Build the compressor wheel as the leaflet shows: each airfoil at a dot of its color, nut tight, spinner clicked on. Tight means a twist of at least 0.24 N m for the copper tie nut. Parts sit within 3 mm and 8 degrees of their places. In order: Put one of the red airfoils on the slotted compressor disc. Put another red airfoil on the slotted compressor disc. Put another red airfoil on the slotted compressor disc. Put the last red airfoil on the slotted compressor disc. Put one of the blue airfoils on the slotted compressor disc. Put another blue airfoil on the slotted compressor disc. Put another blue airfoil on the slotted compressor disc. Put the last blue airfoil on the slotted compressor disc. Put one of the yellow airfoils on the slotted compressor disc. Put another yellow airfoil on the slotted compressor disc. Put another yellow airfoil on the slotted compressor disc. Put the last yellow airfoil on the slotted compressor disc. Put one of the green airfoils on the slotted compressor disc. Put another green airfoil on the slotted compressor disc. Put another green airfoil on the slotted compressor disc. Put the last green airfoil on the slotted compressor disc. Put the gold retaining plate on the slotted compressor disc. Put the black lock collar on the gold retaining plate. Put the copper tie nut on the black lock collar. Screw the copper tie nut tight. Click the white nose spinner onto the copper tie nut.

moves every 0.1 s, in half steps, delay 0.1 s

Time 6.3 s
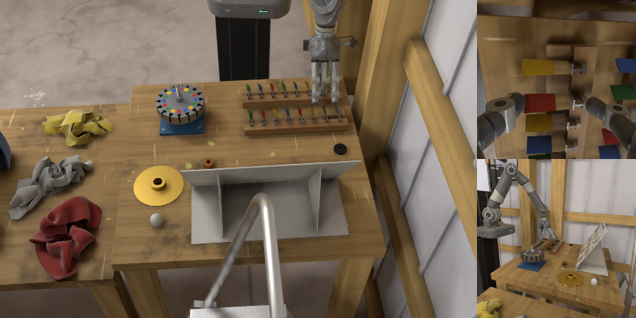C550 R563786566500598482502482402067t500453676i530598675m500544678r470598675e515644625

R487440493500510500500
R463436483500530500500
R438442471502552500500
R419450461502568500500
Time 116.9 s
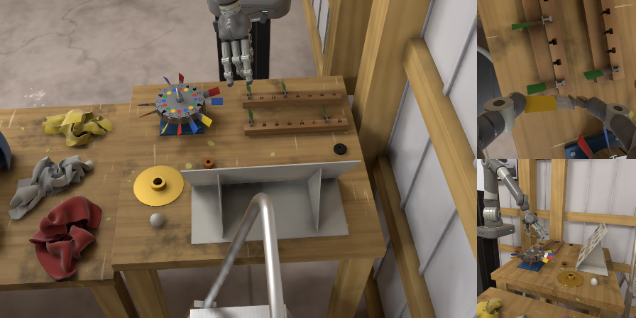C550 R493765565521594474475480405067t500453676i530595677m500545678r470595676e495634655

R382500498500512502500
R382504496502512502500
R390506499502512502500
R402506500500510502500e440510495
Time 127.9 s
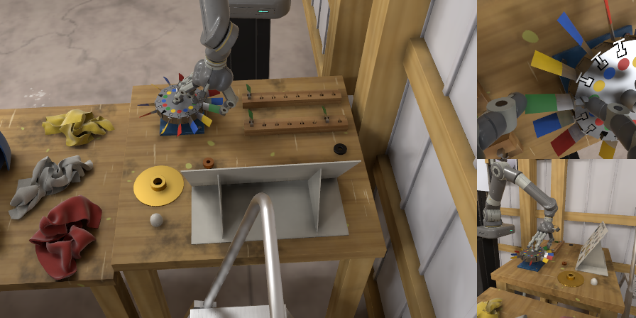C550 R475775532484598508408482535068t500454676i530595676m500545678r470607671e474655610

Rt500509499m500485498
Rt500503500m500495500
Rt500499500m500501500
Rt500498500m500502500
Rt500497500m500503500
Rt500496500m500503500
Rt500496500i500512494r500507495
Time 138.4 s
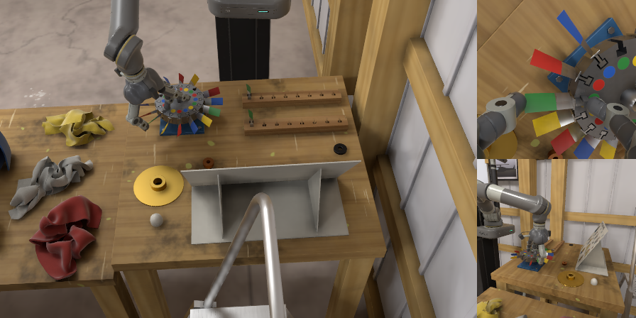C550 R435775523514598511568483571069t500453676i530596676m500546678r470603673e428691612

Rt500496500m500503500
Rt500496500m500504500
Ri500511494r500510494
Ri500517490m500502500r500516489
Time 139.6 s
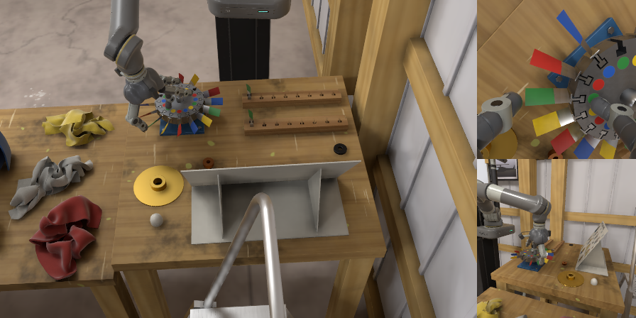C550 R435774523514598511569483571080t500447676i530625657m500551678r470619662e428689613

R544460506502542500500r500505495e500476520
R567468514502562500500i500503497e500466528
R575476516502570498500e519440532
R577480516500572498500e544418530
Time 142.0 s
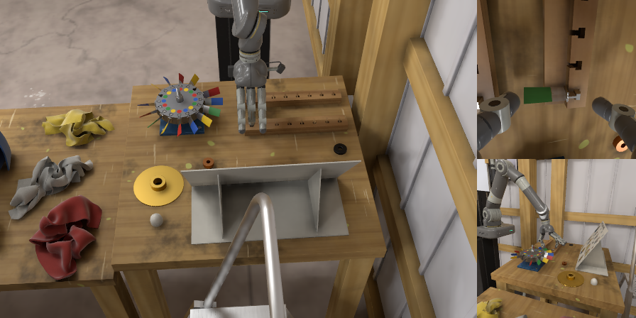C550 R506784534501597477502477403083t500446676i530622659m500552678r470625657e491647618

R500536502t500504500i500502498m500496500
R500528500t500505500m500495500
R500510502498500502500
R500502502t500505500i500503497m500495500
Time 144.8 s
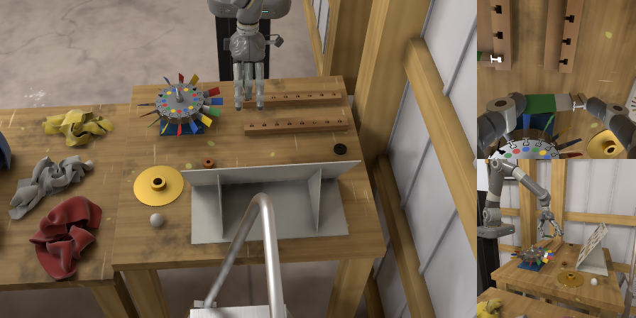C550 R498757536496598481516482403067t500453676i530599675m500545678r470594676e492639635

R390500521500454500500
R388500521502454500500
R388498521502452500500
R388500521500452500500
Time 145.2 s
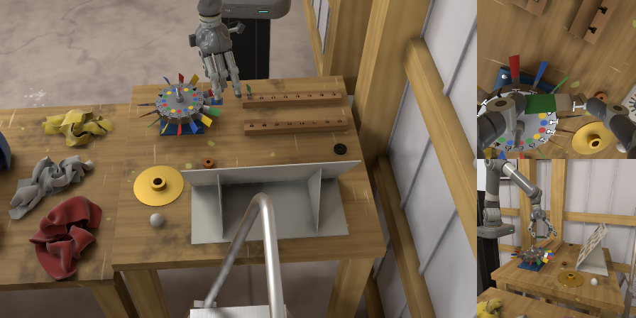C550 R474756541503598482549483415067t500453676i530599675m500545678r470594676e484639638

R386500523500452500500
R384500522500450500500
R384502522500450500500e436518493
R386506523502452502500e430522492
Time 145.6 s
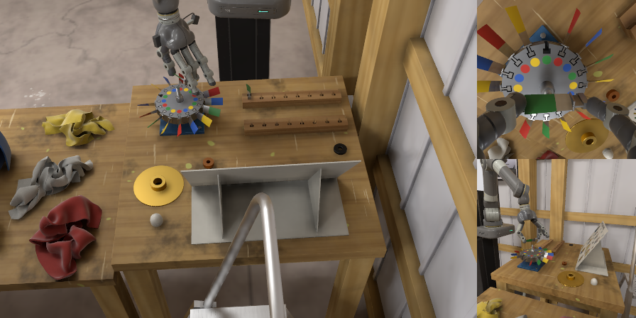C550 R445756546511598484580482443067t500453676i530599675m500545678r470594676e473642637

R402524520502460502500e435526487
R427550512500468500500e442530479
R457562506500480500500
R484558503
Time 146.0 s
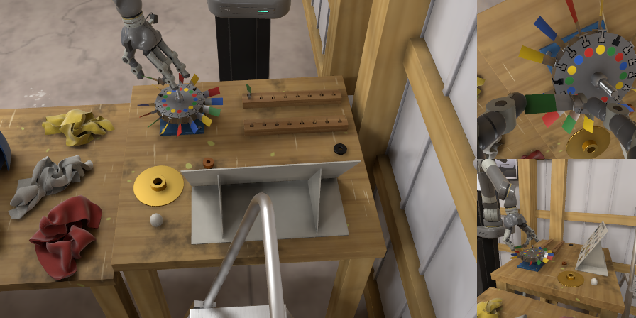C550 R429764550515598488592482464067t500453676i530599675m500544678r470594676e459648633

R498536502
hold
hold
R500510500
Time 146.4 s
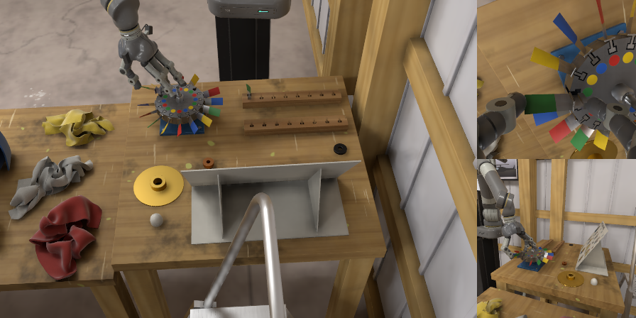C550 R428770550514598488592482465067t500453676i530599675m500545678r470594676e458649632

R502522500
R502524500
R500520500
R500512500
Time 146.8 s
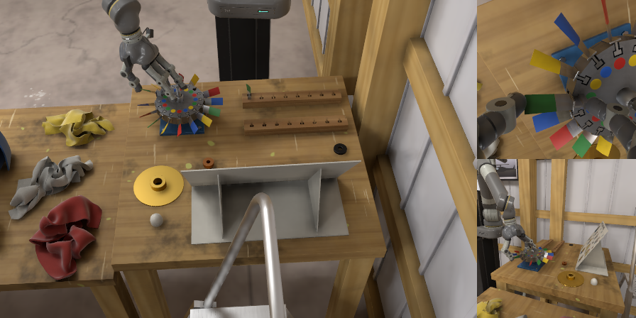C550 R428774550514598488592482465067t500453676i530599675m500545678r470594676e456651630

hold
hold
Rt500506499m500490499
Rt500501500m500500501
Rt500498500m500501500
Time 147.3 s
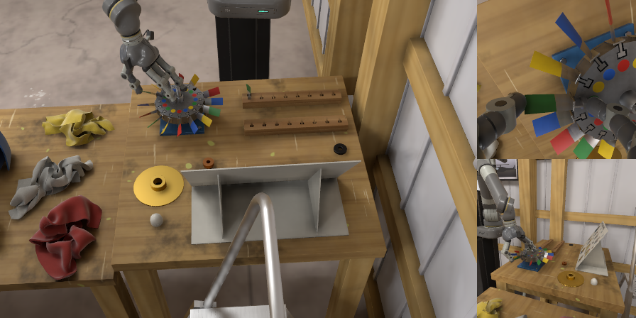C550 R428775550515598488592482465069t500453676i530599675m500545678r470594676e456651630

Rt500497500m500503500
Rt500496500m500503500
Rt500496500m500503500
Rt500497500m500504500
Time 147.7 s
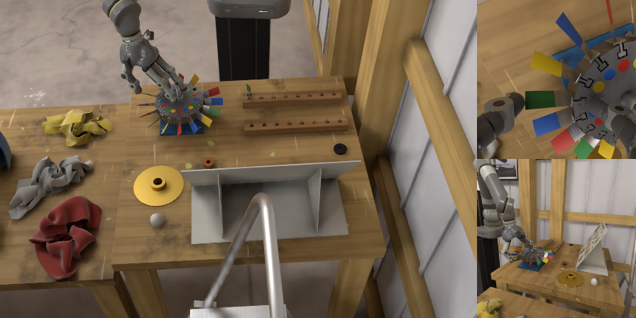C550 R428775550514598488592482465075t500449676i530599675m500548678r470594676e456651630

hold
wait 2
Ri500502499m500499500r500502499
Ri500513492m500499500r500515492
Ri500519488r500520489
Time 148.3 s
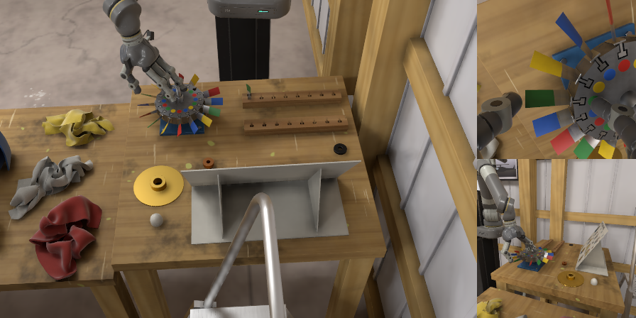C550 R428775550514598488592482465078t500449676i530600674m500550678r470595676e456651630

R500484500t500498500i500519487m500501500r500517490
R500458502t500499500i500512490r500514490
R518438505500508500500t500491501i500507494m500492500r500511491
R551432512502524498500t500492500i500506495m500502500r500511492
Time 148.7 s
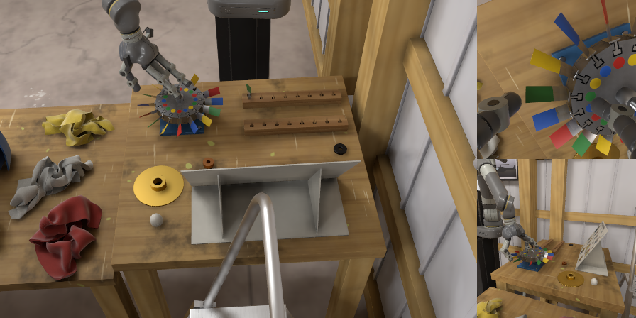C550 R428769550514598488592482464080t500447676i530618662m500550678r470616663e460648633

R587446517502538498500t500500499m500501500
R611474521500546498500t500503499m500506500
R622496524500552496500t500504500m500503500
R626500525501554494500
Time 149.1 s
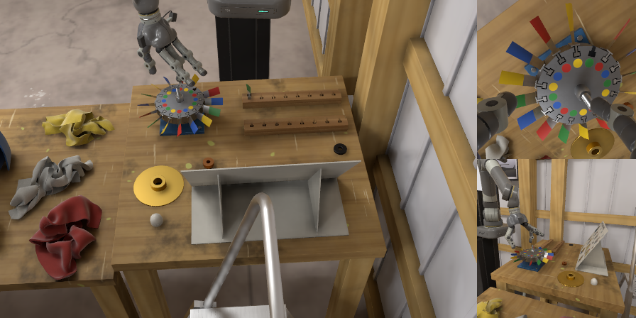C550 R449760554511598484576481438083t500444675i530624657m500551678r470625657e478639642

R626500525501554494500
R622500524500552496500
R616500524500550496500
R613500521498548496500
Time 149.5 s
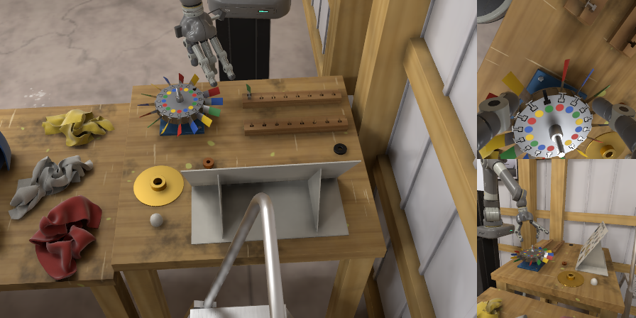C550 R476760559506598480544480413083t500445676i530625657m500552678r470625657e493635652

R605502521498546496500
R591516518498540496500
R579532515498534496500
R561552511500526496500
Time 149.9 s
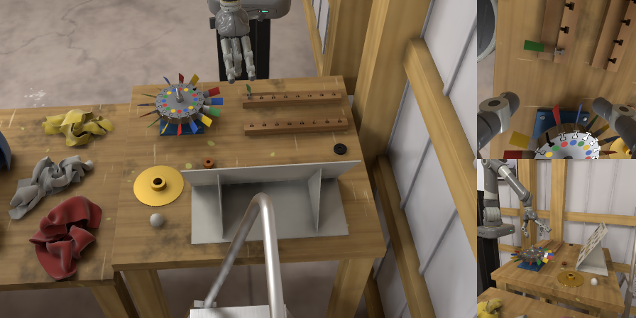C550 R498763563501597477513477403083t500445676i530625657m500552678r470625657e499634656

R534578505500514498500
R512588501
R504578500498502498500
R502554502
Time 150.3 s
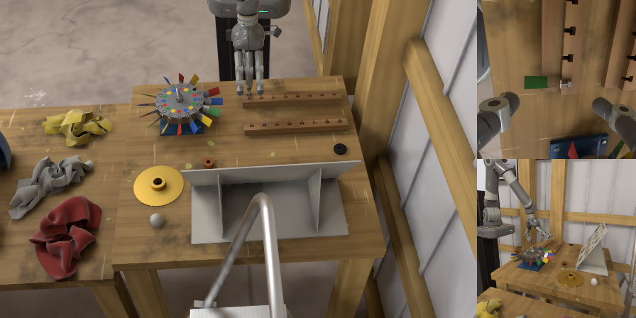C550 R505779564500597478503478403083t500445676i530625657m500552678r470625657e493637641

R500526502
hold
hold
hold
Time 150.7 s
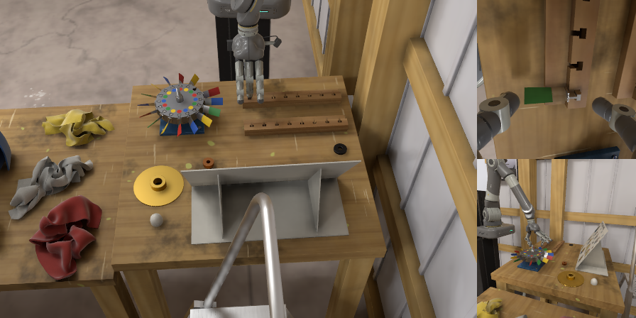C550 R505785564500597477502477403083t500445676i530625657m500552678r470625657e493638638

hold
hold
R498500500
R498500498
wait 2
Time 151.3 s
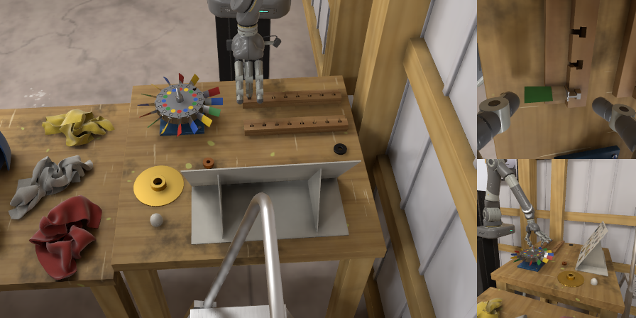C550 R505785564500597477502477403083t500445676i530625657m500552678r470625657e493638638

hold
R500518502502500500500
R502536502t500504500m500496500
R502530500t500505500m500495500
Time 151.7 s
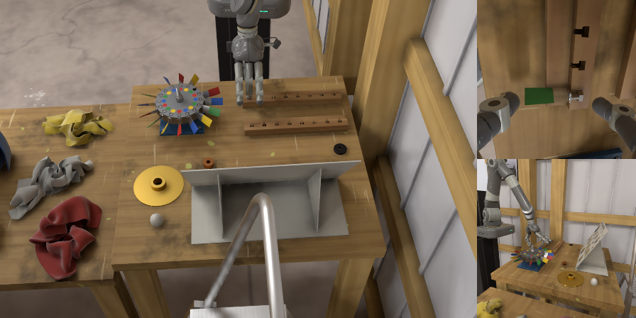C550 R505788564500597478502478403082t500446676i530625657m500552678r470625657e492639634

R500512502m500495500
Rt500505500m500495500
Rt500505500m500499500
Rt500505500m500499500
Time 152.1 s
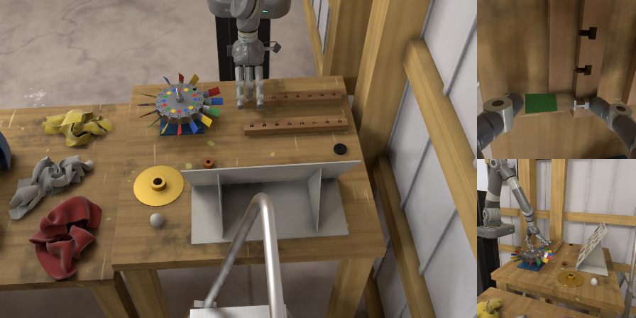C550 R505790564500597478502478403073t500451676i530625657m500548678r470625657e492640633

R500500500t500505500m500501500
Rt500500499m500499500
Rt500504499i500499501m500492499r500498502
Rt500505499i500496503m500489499r500495504
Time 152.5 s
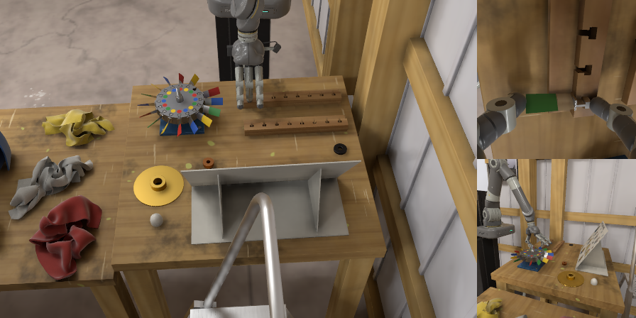C550 R505790564500597477502477403071t500453676i530624657m500548678r470624657e492640633

Rt500506500i500494505r500493506
Rt500508499i500493506m500490499r500493506
Rt500509499i500492506m500489499r500492506
Rt500509499i500492506m500487499r500493505
